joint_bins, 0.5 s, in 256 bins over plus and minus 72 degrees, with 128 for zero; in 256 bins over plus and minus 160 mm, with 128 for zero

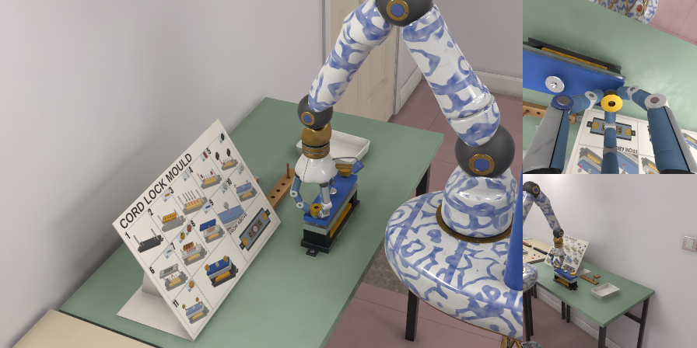R joints -9 24 -6 129 6 27 -80, 407 24 113, 0 0 -100, 20 98 0, 24, tips 0 -19 146, 20 8 147, -17 11 146. Torso joints 583. Base. Camera -193 1316 1209, 41 -71 -57, -88 -46 -5

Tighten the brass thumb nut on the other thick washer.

102 131 99 129 154 129 215 16 128 131 126 125 127 126 131 126 126 128 128 128 128
